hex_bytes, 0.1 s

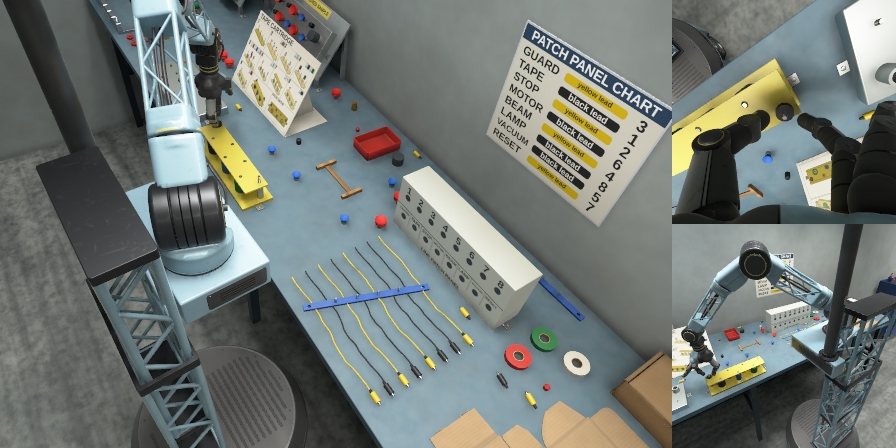R -343 1104 1416, 0 100 -1, 1 1 100, 37, tips 0 -31 176, 30 121 161, 0 29 178, -30 124 157. Base. Camera 1228, 5 76 65, 100 -6 0

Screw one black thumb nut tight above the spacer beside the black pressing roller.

7F980181C7FB801581BEF800800800800800800800800800800800800800800800
